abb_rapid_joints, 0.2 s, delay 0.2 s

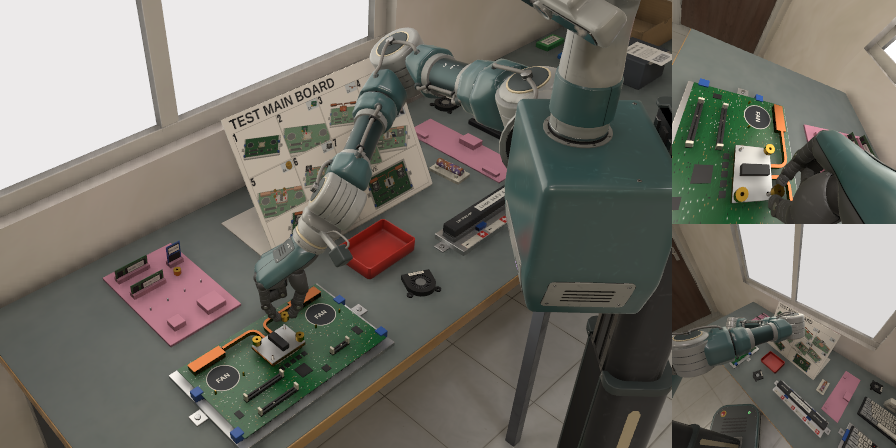R joints 68 59 -99 128 30 -58 72, 432 -113 870, -5 4 -100, 97 26 -4, 3, tips 15 34 124, 16 58 125, 7 45 63, -10 42 56, -22 42 51. Torso joints 732. Base. Camera 312 808 1802, 3 -78 -63, -100 -3 0
MoveAbsJ [67.7,59.4,-98.8,127.8,29.9,-58.0,72.4], vmax, fine, tool0;
g_MoveTo 3.2;
Set_thumb [15.3,33.6,123.8];
Set_index [15.8,58.3,125.1];
Set_middle [6.7,45.3,63.0];
Set_ring [-10.4,42.4,55.9];
Set_little [-22.0,41.8,50.9];
Set_torso [731.8];
Set_base [0.0,0.0,0.0];

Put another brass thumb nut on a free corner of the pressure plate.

MoveAbsJ [66.5,59.7,-98.7,128.1,26.9,-57.7,73.6], vmax, fine, tool0;
g_MoveTo 0.0;
Set_thumb [16.3,42.9,121.1];
Set_index [17.0,49.2,122.1];
Set_middle [6.6,44.8,63.2];
Set_ring [-10.7,42.6,55.7];
Set_little [-21.5,41.8,50.8];
Set_base [-0.1,-0.1,0.0];
